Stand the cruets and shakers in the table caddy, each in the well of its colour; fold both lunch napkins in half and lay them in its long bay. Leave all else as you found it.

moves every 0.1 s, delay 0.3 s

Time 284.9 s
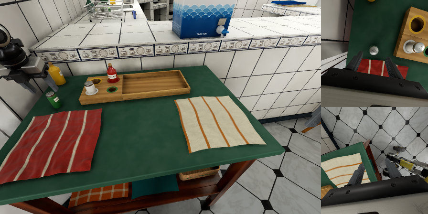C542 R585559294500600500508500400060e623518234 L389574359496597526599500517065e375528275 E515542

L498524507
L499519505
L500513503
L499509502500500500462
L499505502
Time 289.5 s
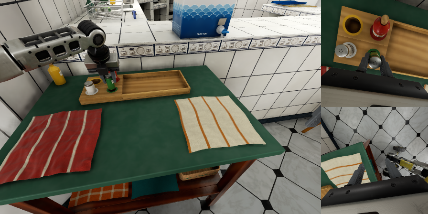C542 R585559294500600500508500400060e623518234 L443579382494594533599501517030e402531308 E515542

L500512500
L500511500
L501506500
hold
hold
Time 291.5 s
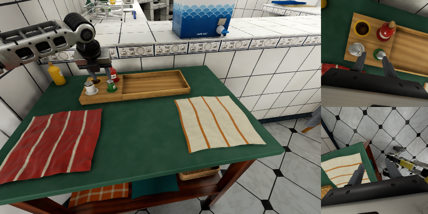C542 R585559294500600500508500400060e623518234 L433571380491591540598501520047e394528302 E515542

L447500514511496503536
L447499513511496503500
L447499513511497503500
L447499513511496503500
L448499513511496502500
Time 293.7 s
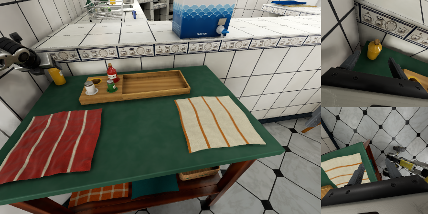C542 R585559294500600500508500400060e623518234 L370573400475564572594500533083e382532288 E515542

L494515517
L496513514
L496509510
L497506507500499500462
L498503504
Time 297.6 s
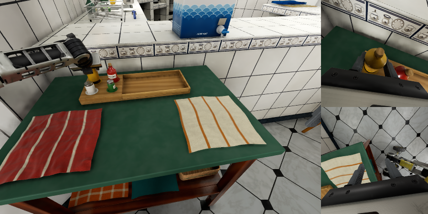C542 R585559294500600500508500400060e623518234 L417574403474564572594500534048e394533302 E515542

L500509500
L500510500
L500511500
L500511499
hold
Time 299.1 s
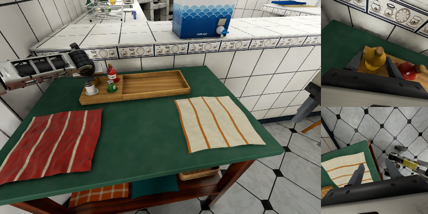C542 R583564304500600499509499400060e621518244 L418580400474564572594500534065e393534300 E515542

R491521544501499500500 L518479472497505501500
R491521544 L527488474495510503500
R491520544501499500500 L537497477492515505500
R491519541 L541504481491517506500
R492518537 L542506483490518506500e509496511
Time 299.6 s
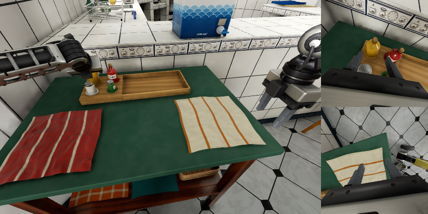C542 R578576328500600499510499400060e610522264 L427570386479566572597503526065e387531295 E515542

R494513526 L542507483490519506500e511496512
R497507516 L542507483490520506495e512496513
R499503509 L542507482490519506500
R499502504 L541507482490519506500
L541507482490519506500
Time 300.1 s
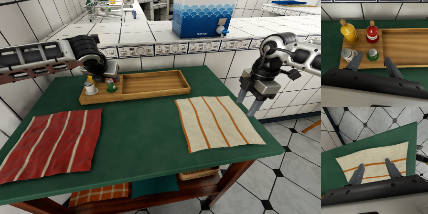C542 R574584345500600499510499401060e597526277 L450572375495577563598516489060e393529301 E515542

L541506482491519505500
L541506482491519505500
Re500501500 L540507482490519506500e526495517
R500500501 L540507482490519506500
L540506482490519506500
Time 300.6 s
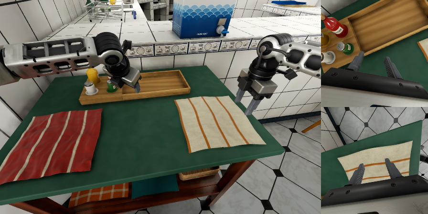C542 R574584346500600500511500401060e596527277 L473576365506588548585521451060e404529309 E515542

L539506482490519506500
L539506481491519506500
L539507481491519506500
Re500500499 L539506481490518506500e539498510
Re500496500 L539506482490518506500e541498507
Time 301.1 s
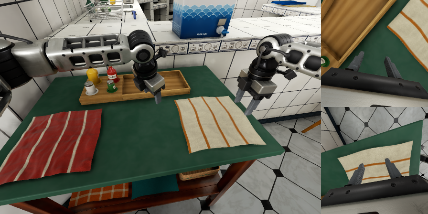C542 R574584346500600500511500401060e596527277 L495580354509596528558518420060e421528318 E515542

L538505482491519506500
L537505482491518505500
L533505484492516505500
L523504489494512503500
L513502493496507502500
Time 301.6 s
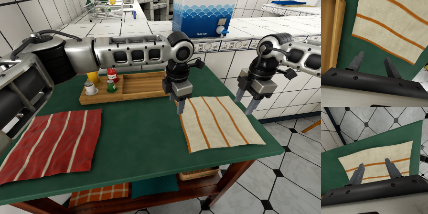C542 R574584346500600500511500401060e596526277 L516583344503600507524506403060e445528321 E515542

L507501497498503501500
L504500499500502500500
L501500500
hold
L500500500
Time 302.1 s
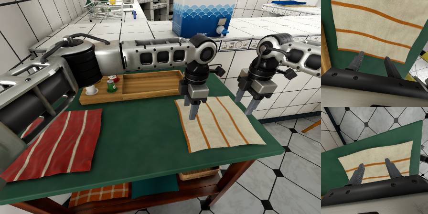C542 R574584346500600500511500401060e596526277 L524584340500600500511500401060e454529321 E515542

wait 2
R500508500 L500508500
R501516499500499500500 L500516500
R501523499 L500523500
R500525500 L500526499
R500522500 L500522500e500509499
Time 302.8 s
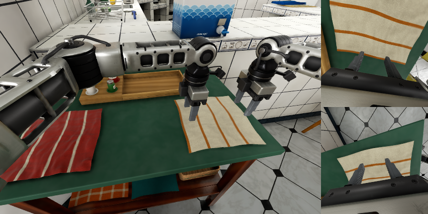C542 R574588346500600500511500401060e596528277 L524587340500600500511500401060e454531321 E515542

R500515500 L500515500e502503500
R500507500 L500507500e501501500
R500505500
R500505500500500500494 L500505500500499500494
hold
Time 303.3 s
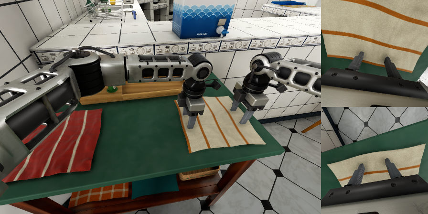C542 R574596346500600500511500401060e595532278 L524596341500600500511500401060e455535321 E515542

R500505500500500500494 L500505500500500500494
hold
R500505500500500500494 L500505501500500500494
hold
R500505501500500501494 L500505501500500500494
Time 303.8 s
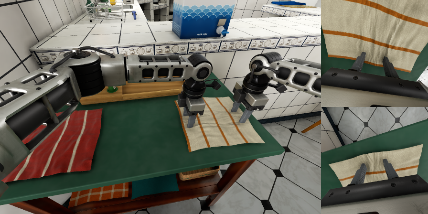C542 R574596346500600500511500401049e596532278 L524596340500600500511500401050e455535321 E515542

hold
R500505500500500500494 L500505501500500500494
hold
R500505501500500500494 L500505501500500501494
hold
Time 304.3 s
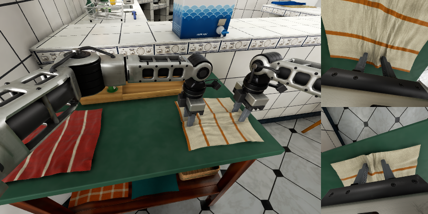C542 R574596346500600500511500401032e596532278 L524596340500600500511500401034e455535321 E515542

R500505500500500500494 L499505501500500500494
hold
R500505501500500500494 L499505501500500500494
hold
R500505500500500501494 L499505501500500500494
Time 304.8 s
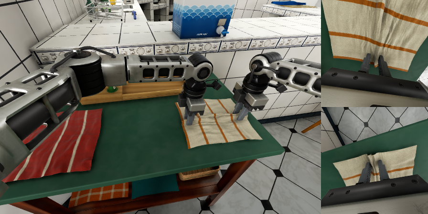C542 R574596346500600500511500401016e596532278 L524596340500600500511500401018e455535321 E515542

hold
R500505501500500500497 L499505502500500500496
hold
R500505501500500500497 L499505502500499501497
hold
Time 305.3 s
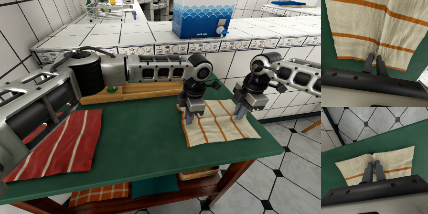C542 R574596346500600500511500401005e596532278 L524596340500600500511500401009e455535321 E515542

L499505501500500500497
hold
hold
R500505501500500500504 L499505501500500501504
hold
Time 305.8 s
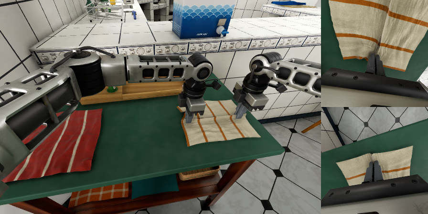C542 R574596346500600500511500401002e596532278 L524596340500600500511500401002e455535321 E515542

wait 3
R500499501 L499498501
R500491501 L499490501
R501477500 L500477500
R501466499 L500467500
R501462500 L499463500
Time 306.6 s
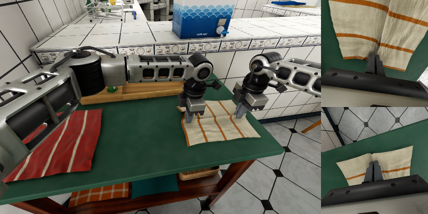C542 R574595346500600500511500401002e596531277 L524595340500600500511500401002e455534320 E515542

R500462500 L499462500
R500462500 L500462500
R501462500 L500462500e502478498
R501463500 L500463500e501478497
R500465500 L500465500e502482497
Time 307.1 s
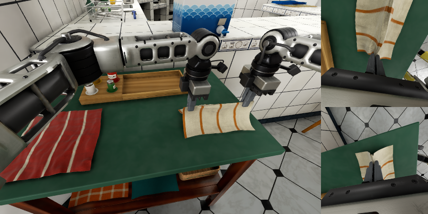C542 R574576346500600500511500401002e596522277 L524576340500600500511500401002e455524320 E515542

R500474500 L500474500e501487497
R500484500 L499484500
R500493500 L500492500
R501497501
hold
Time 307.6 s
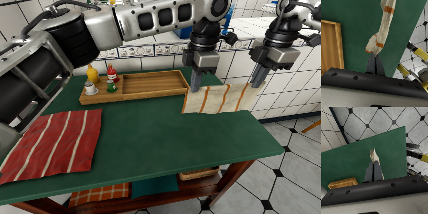C542 R574558346500600500511500401002e594514277 L524558340500600500511500401002e456515319 E515542

hold
hold
hold
hold
hold
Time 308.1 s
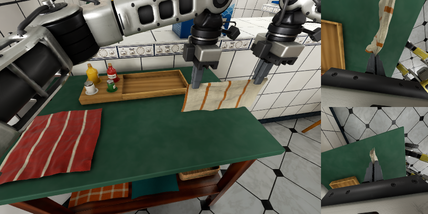C542 R574557346500600500511500401002e594514277 L524557340500600500511500401002e456515319 E515542

hold
B500500504
B500500517
B500500534
R498500501 L498500501 B500500548
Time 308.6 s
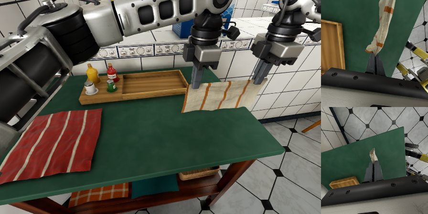C542 R574557346500600500511500401002e593514278 L524557340500600500511500401002e456515319 E515542

B500500558
R499500500500499500500 L498500500 B500500564
B500500564
B500500558
B500500548
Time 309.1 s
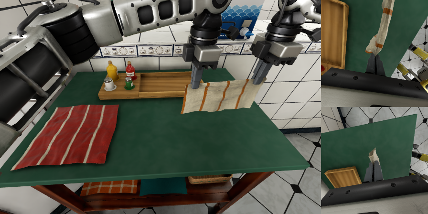C542 R574557346500600500511500401002e592514280 L524557340500600500511500401002e453515318 E515542

B500500533
L501500500 B500500516
R503500499500501500500 L502500499500500500500
hold
L500500500
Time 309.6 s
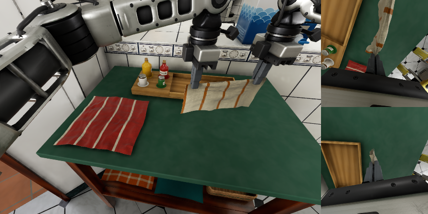C542 R574557346500600500512500401002e593514277 L524557340500600500511500401002e456515319 E515542

hold
hold
R500500500 L500500500
hold
hold
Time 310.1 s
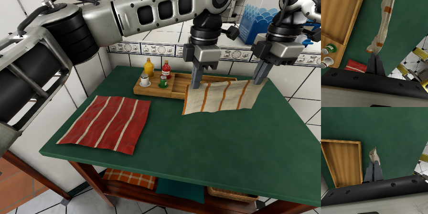C542 R574557346500600500511500401002e594514277 L524557340500600500511500401002e456515319 E515542

hold
hold
hold
hold
hold
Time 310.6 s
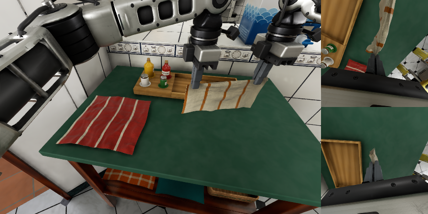C542 R574557346500600500511500401002e594514277 L524557340500600500511500401002e456515319 E515542

hold
hold
hold
hold
hold
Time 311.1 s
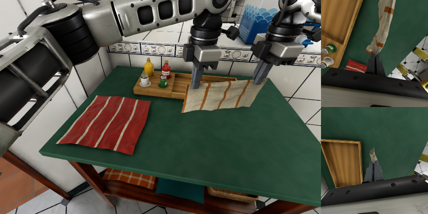C542 R574557346500600500511500401002e594514277 L524557340500600500511500401002e456515319 E515542

hold
hold
hold
hold
hold
hold
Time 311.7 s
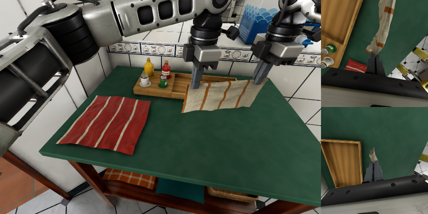C542 R574557346500600500511500401002e594514277 L524557340500600500511500401002e456515319 E515542

R499499502503501500500 L499499504503501500500
R498497504506503500500 L497497509506503500500
R497495508510505500500 L496495517510505500500
R496494512515507500500 L495494525514507500500
R497495518518507500500 L496494531518508501500
R498495524519507500500 L497495536520507500500
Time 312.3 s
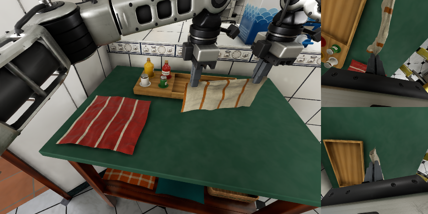C542 R573556348500600509506509401002e596513275 L523556344500600509507509401002e455514319 E515542

R500497529520507500500 L499497542521506499500
R502499534521506499500 L502499546521506499500e497499500
R505502539521505499500 L505501548521505499500e501501500
R506503543521504498500 L506502550521504498500
R507504545521503498500 L508504551520504498500
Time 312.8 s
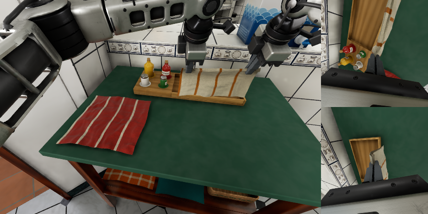C542 R573554362504590544494544410002e600515273 L522554366504590544494544411002e452512319 E515542

R509504546520503497500 L509505551520503498500
R510505546519503497500 L509505550520502497500
R508504545520503497500 L508504550519503497500
R508504542519503498500 L508504547518503497500e518514498
R508503537516503498500 L508503541517502498500
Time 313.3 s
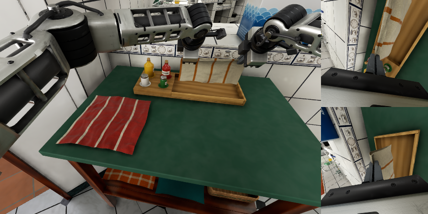C542 R577556386511567573491574434002e594522278 L527556393511567574491575434002e457518320 E515542

R506502527512502498500 L506502530513501498500
R504502517508501498500 L503502519508501498500
R503501509505501499500 L501501509
L501500502501500500500
R501500500500500500500 L500500500
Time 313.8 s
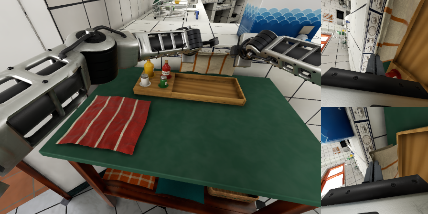C542 R580557404516545588492589456002e584529284 L530557413516545588492589456002e466526318 E515542

hold
hold
hold
hold
hold
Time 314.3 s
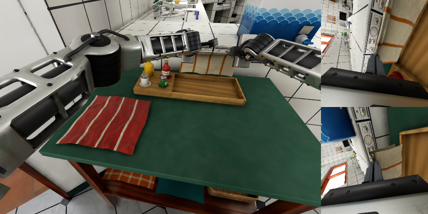C542 R580557404516544588492590457002e584529285 L530557413516544588492590457002e467526318 E515542

hold
hold
hold
hold
hold
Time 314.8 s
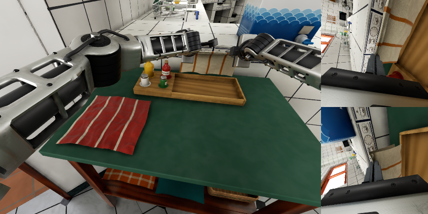C542 R580557404516544588492590457002e584529285 L530557413516544588492590457002e467526318 E515542

hold
hold
hold
hold
R500507500 L500507500
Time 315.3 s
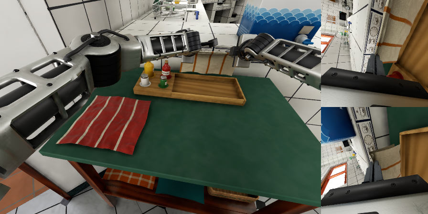C542 R580557404516544588492590457002e584529285 L530557413516544588492590457002e467526318 E515542

R500515499 L500515500
R500522496499500500500 L499522496
R499525491498500500500 L498524491499500500500
R497521484497500501500 L497521484497500500500
R497516478497501501500 L496516478496500501500
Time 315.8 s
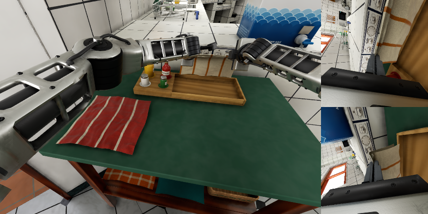C542 R580563403516545588492590456002e584532284 L530563413516544588492590457002e467529318 E515542

R496512475497500501500 L495512476496500501500
R496512476497500500500 L495512477496500501500e486496504
R497514478497500500500 L496514478497500501500
R497516479497500501500 L496516479497500500500
R497518480497500501500e511503491 L496519480497500500500
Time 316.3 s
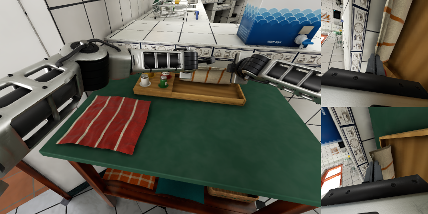C542 R578572392516549586491587451002e594535278 L528572401516550585491587451002e458529320 E515542

R497520482497500500500e508503493 L496520482498499501500
R498522485497500500500 L497522485498499501500
R498523487 L498523487497500500500
R498520489498500500500 L498520490
R499515492 L498515492499500501500
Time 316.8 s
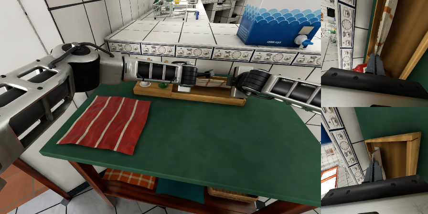C542 R576583382515554583490584447002e600538273 L526583391515554583490584447002e453533321 E515542

R500508496 L499508495
L500502499
R500500500
hold
R500500500500501500511 L500500500500500500511
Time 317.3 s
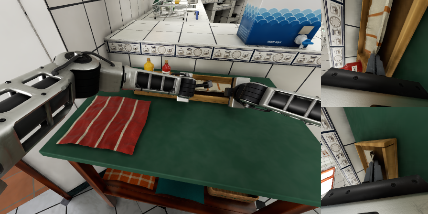C542 R575589378515556582490583445002e601541272 L525590387515556582490583445002e452536321 E515542

hold
hold
hold
R499499499 L500499499
R498495494 L499495493
R498490487 L498490487
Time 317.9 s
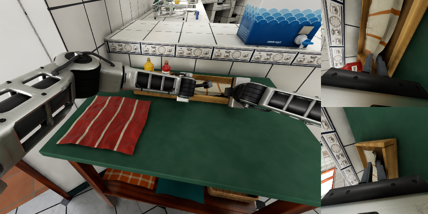C542 R575589378516556582490583445013e601541272 L525590387515556582490583445013e452536321 E515542

R497484480 L497483480
R496477476 L495477476e489483502
R495466476499500500500e509495492 L495467477e487476501
R495457480e512475490 L494458480499500500500e486473500
R493452486498500501500e507464496 L494451487498500500500
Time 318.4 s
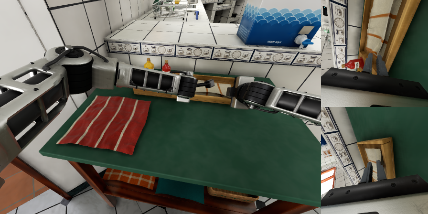C542 R574582370515555582490583446013e606538267 L524582379515556582490583445013e448530321 E515542

R490450491496501502500e500468501 L492449494497500501500e494484499
R486451494494501502500 L491448498496501502500e489473496
R481453494492502502540 L489450498495502502540e488464493
R472461491488503504540 L483452497492502502540
R461473487484504505538 L474459496488502503540
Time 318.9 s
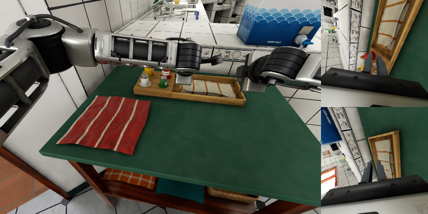C542 R568556362515561578488580441013e608523265 L520556372515559579488580442013e441517320 E515542

R453487484481505506500 L463471494484503505517
R449497481479505506500 L456484492481505506500
R447502481478505506500 L452495491479505506500
R447503481479505507500 L451501490479505507500
R448506481479505507500 L450503490479505507500
